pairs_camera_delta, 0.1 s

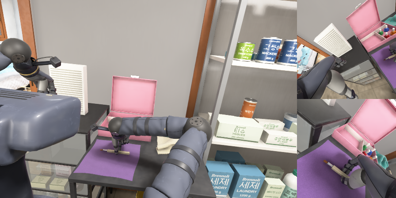R -156 257 828, -9 94 33, 2 -33 94, 13, tips 16 32 125, 24 60 125, 7 60 126, -10 43 56, -22 42 51. L -401 8 650, -9 94 33, 7 34 -94, 96, tips 15 12 123, 21 -106 124, 4 -106 125, -13 -107 122, -28 -104 102. Base. Camera 545, 9 -94 -33

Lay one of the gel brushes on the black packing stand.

R: position x=+0 y=+0 z=+0 rotation rx=+0.0 ry=+0.1 rz=+0.0 grip=+8 thumb thumb_x=+0 thumb_y=-3 thumb_z=+0 index index_x=+0 index_y=+4 index_z=+0 middle middle_x=+0 middle_y=+6 middle_z=+0 ring ring_x=+0 ring_y=-1 ring_z=+4 little little_x=+1 little_y=-1 little_z=+3
